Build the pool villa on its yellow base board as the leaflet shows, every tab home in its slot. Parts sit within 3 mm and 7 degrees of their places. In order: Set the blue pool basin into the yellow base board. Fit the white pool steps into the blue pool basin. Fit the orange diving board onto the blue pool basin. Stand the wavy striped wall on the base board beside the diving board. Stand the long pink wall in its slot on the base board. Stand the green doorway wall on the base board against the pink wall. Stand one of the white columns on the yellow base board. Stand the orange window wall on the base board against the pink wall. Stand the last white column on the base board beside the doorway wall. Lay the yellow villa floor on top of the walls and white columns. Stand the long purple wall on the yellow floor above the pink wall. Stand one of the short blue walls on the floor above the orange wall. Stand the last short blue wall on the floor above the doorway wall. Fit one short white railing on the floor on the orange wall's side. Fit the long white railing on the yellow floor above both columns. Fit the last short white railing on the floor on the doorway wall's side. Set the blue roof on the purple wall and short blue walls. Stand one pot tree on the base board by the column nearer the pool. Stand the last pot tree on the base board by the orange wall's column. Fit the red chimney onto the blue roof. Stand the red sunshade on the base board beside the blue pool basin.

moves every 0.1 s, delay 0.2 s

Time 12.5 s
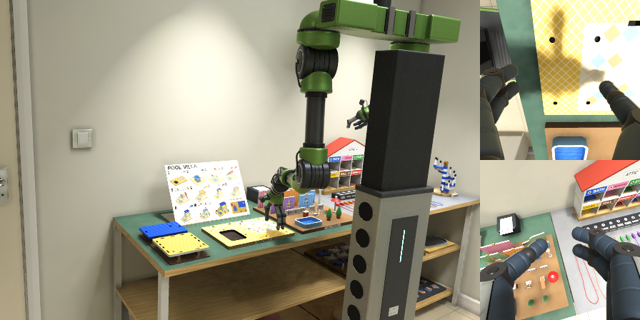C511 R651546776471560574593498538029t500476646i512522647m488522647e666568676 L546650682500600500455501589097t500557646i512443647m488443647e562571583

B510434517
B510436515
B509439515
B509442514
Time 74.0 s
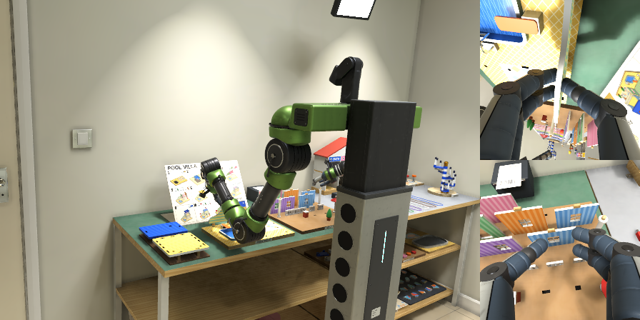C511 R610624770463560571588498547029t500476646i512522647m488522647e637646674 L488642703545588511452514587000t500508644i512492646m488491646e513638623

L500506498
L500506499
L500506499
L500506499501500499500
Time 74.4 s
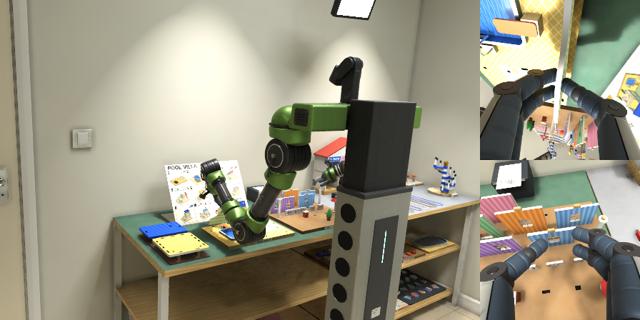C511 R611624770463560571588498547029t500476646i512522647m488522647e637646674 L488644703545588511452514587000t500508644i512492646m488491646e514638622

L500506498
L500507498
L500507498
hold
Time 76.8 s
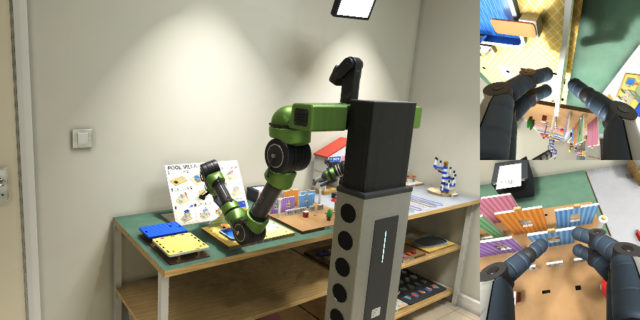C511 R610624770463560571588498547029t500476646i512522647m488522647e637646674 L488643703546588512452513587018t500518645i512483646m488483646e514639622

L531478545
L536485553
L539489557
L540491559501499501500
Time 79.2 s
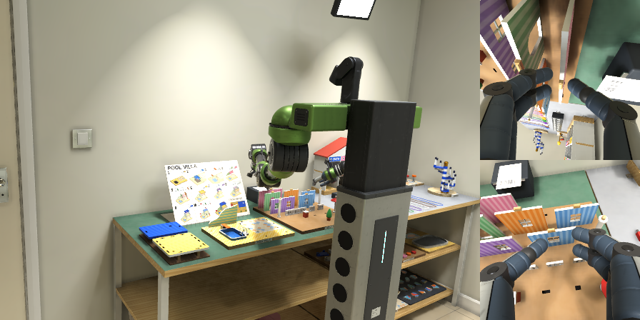C511 R611624770463560571588498547029t500476646i512522647m488522647e637646674 L543634780545588514451511586018t500518645i512483646m488483646e534594671

L499506499
L499514499
L499520498
L500520498t500497500i500504500m500504500
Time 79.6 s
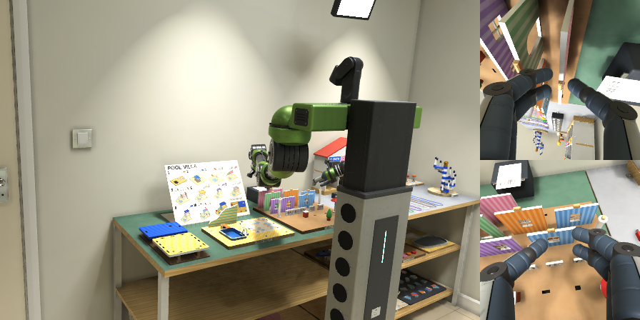C511 R611624770463560571588498547029t500476646i512522647m488522647e637646674 L543635780545588514451511586018t500518645i512483646m488483646e534594671

L500516498
L500510498t500497500i500504500m500504500
L500504498t500497501i500505500m500505500
L500499498t500497501
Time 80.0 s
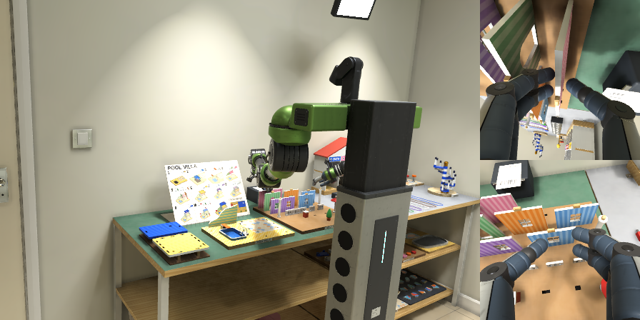C511 R611624770463560571588498547029t500476646i512522647m488522647e637646674 L543641780545588514451511586012t500516645i512486646m488486646e534595671

L500496498t500496500i500505500m500505500
L500493498t500495500i500505500m500505500
L500490498t500495500i500505500m500505500
L500488498t500496499i500503499m500503499
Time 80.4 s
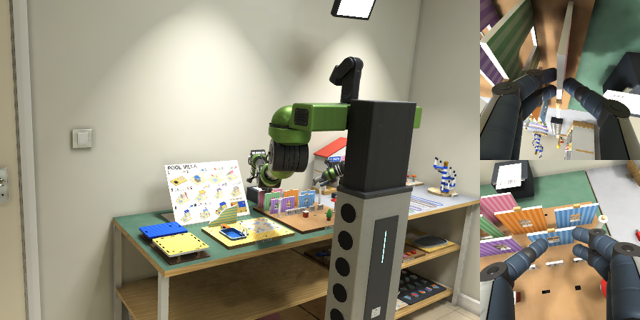C511 R611624770463560571588498547029t500476646i512522647m488522647e637646674 L543641780545588514451511586004t500512646i512491647m488491647e534595671

L500485498t500487493i500510495m500510495
L500485498t500478487i500517491m500517491
L500487498t500476486i500519490m500519490
Li500519490m500519490
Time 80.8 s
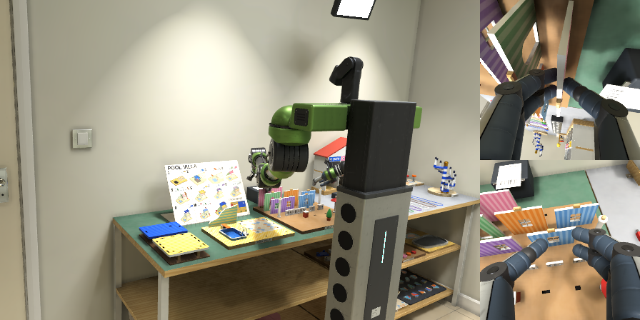C511 R611624770463560571588498547029t500476646i512522647m488522647e637646674 L543638780545588514451511586001t500510645i512492647m488492647e534595671

hold
hold
hold
hold
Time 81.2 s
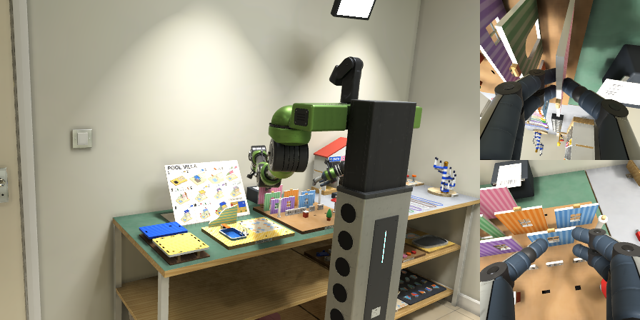C511 R611624770463560571588498547029t500476646i512522647m488522647e637646674 L543636780545588514451511586000t500509645i512492646m488492646e534594671

hold
L499499498
L499499497
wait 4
L500482498
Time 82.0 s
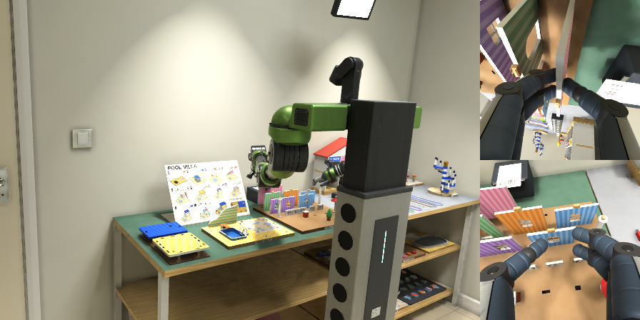C511 R611624770463560571588498547029t500476646i512522647m488522647e637646674 L543636780545588514451511586000t500509645i512492646m488492646e534595671

L500464498
L500443498
L499433495
L496432487
L491438476
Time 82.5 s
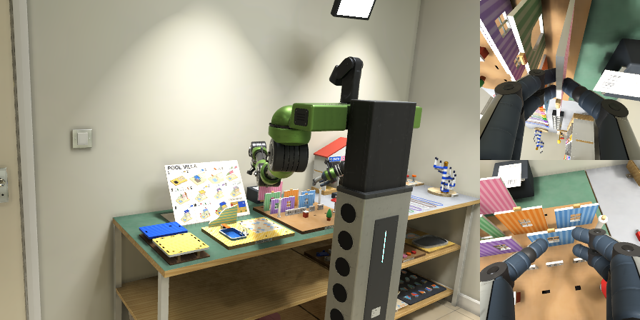C511 R611624771463560571588498547029t500476646i512522647m488522647e637646674 L543628780545588514451511586000t500509645i512492646m488492646e534593672

L484454461
L479472448500501500500
L474491438
L472504432
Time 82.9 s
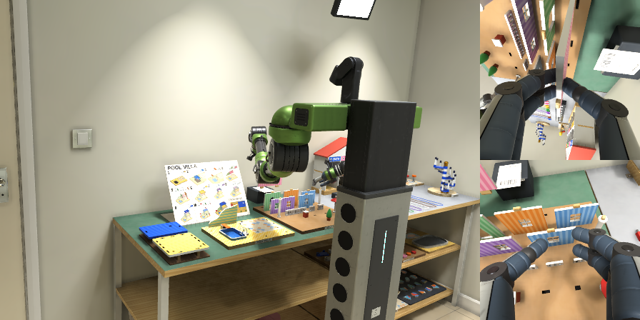C511 R611624771463560571588498547029t500476646i512522647m488522647e637646674 L541609775544588515451510586000t500509645i512492646m488492646e532592672

L471512429
L470516428
L470518427
L471520428
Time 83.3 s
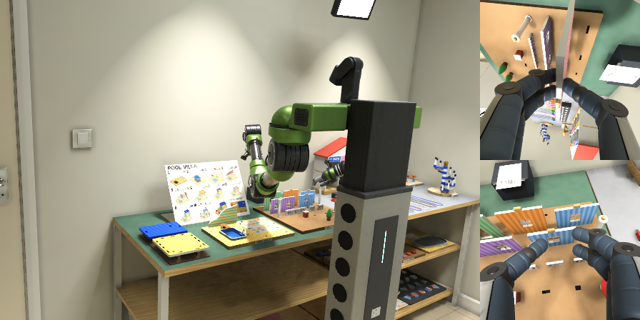C511 R611624770463560571588498547029t500476646i512522647m488522647e637646674 L532608757544588515451510587000t500509645i512492646m488492646e528607664

L472525430
L473532434t500478488m500520489
L477544443
L481553455
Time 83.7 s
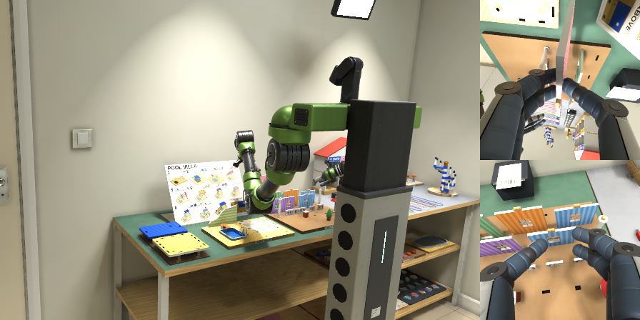C511 R611624770463560571588498547029t500476646i512522647m488522647e637646674 L523613736544588515451510587000t500509645i512492646m488492646e523621651

L488557469
L493553482
L497538491
hold
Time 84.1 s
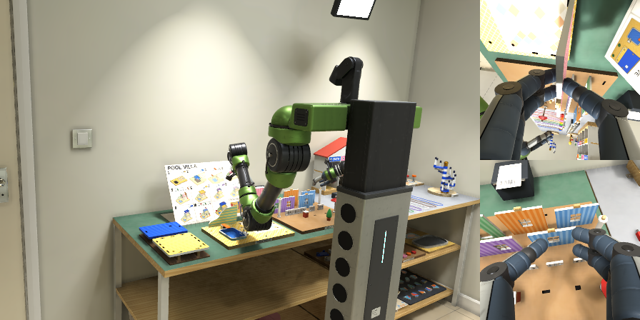C511 R611624770463560571588498547029t500476646i512522647m488522647e637646674 L516628722545588515451510587000t500509645i512493646m488493646e522633637

hold
hold
hold
hold
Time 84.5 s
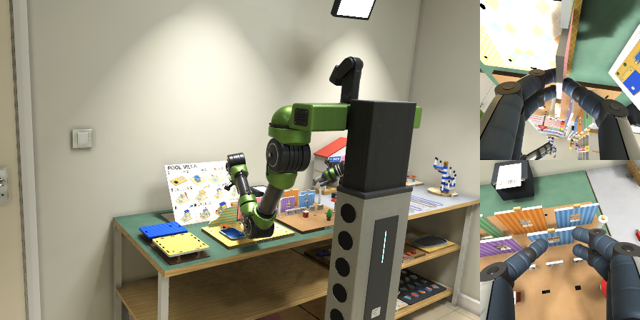C511 R611624770463560571588498547029t500476646i512522647m488522647e637646674 L515637720545588514451511587000t500509645i512493646m488493646e523636631

hold
hold
hold
L500500499
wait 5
L499500498501500499500
L499502498
L499504498
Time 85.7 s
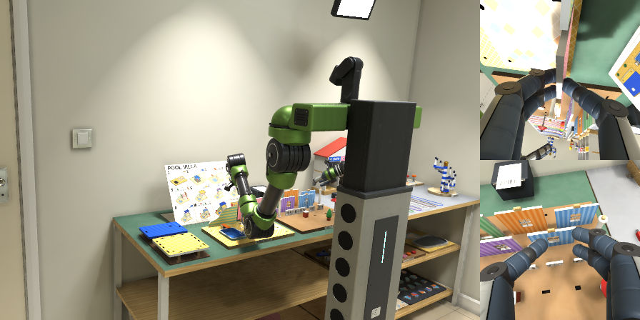C511 R611624770463560571588498547029t500476646i512522647m488522647e637646674 L515638720545588514451511587000t500509645i512493646m488493646e523637631

L500505499501500499500
L500506499
L500506499
L500506498
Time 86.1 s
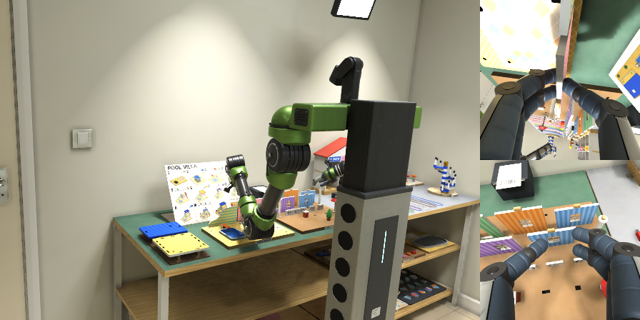C511 R611624770463560571588498547029t500476646i512522647m488522647e637646674 L515639720546588515451511587000t500509645i512493646m488493646e523637630

L500506498
L500507498
L500506498
hold
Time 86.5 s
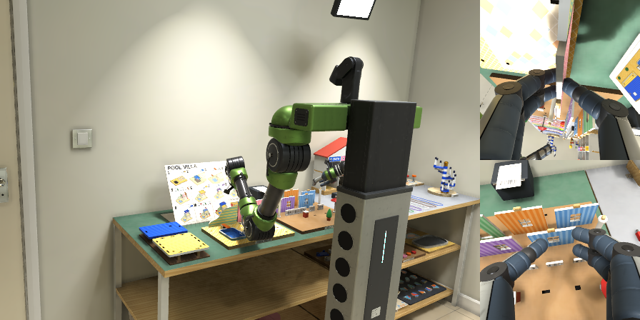C511 R611624770463560571588498547029t500476646i512522647m488522647e637646674 L515641720546588515452510587000t500509645i512493646m488493646e524638629

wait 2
L499501499
L499500499500500500500t500484492i500515493m500515493
L499499499t500494498i500505498m500505498
Lt500501500i500499500m500499500
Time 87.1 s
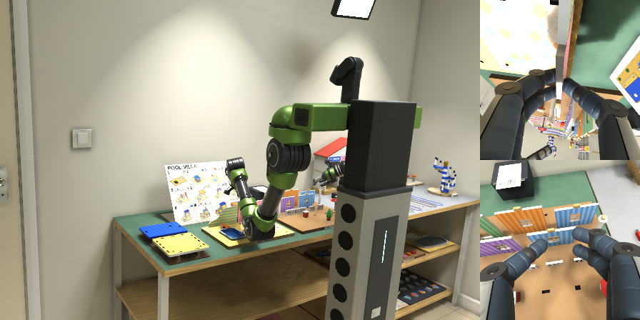C511 R611624770463560571588498547029t500476646i512522647m488522647e637646674 L515641720546588515452510587000t500509645i512493646m488493646e524638628

Lt500502500i500498500m500498500
Lt500503500i500497500m500497500
Lt500504500i500496500m500496500
Lt500506500i500493500m500493500
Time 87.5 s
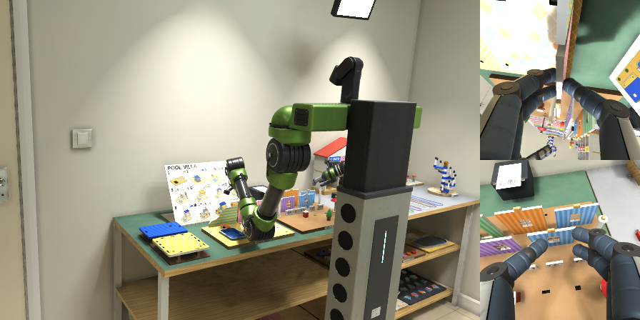C511 R611624770463560571588498547029t500476646i512522647m488522647e637646674 L515641720546588515451510587004t500512645i512490647m488490647e524638628

Lt500504500
hold
Lt500501500
L500497499
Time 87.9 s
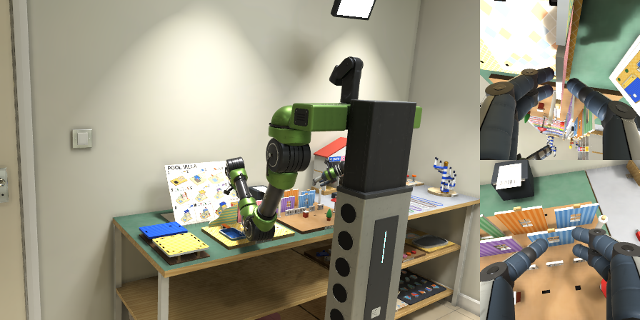C511 R611624770463560571588498547029t500476646i512522647m488522647e637646674 L515641720546588515451510587016t500517645i512484647m488484647e524638628

L500487499
L501475500
L504463505500500501500
L510458513499500502500
L519461526497500504500
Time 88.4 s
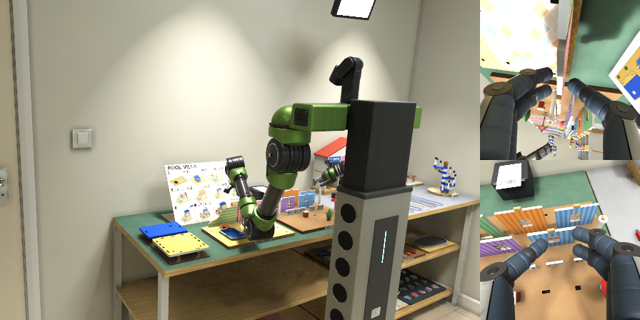C511 R611624770463560571588498547029t500476646i512522647m488522647e637646674 L515639720546588515451510587017t500518645i512483647m488483647e523637630

L527469539496500505500
L534480549496500506500
L538490555496500506500
L540496558496500507500
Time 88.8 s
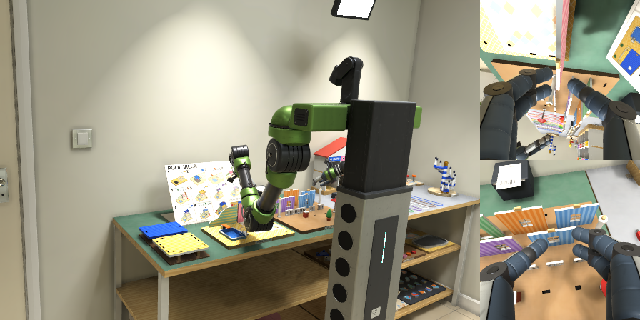C511 R611624770463560571588498547029t500476646i512522647m488522647e637646674 L519627726543589514451510587018t500518645i512483647m488483647e524631640

L540499559496500507500
L540501559495499507500
L540503559496499507500
L539506558496499507500
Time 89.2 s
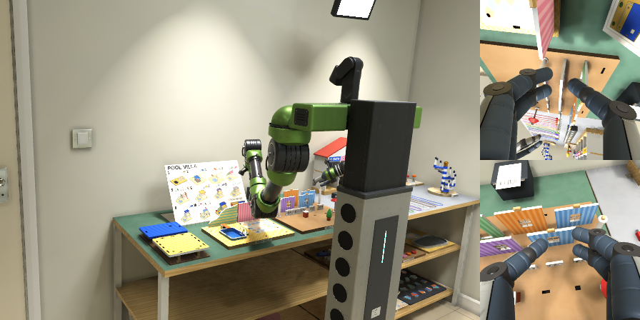C511 R611624771463560571588498547029t500476646i512522647m488522647e637646674 L531625743537593509451511586018t500518645i512483647m488483647e530621653

L537510554496500507500
L529517542
L521522529498500504500
L511520515
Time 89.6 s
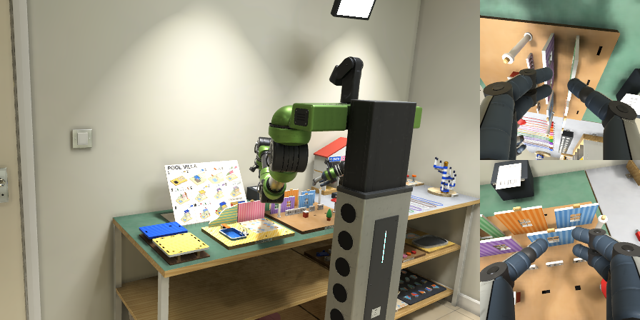C511 R611624771463560571588498547029t500476646i512522647m488522647e637646674 L544627760530595504449512585018t500518645i512483647m488483647e538607664

L505512507
hold
hold
hold
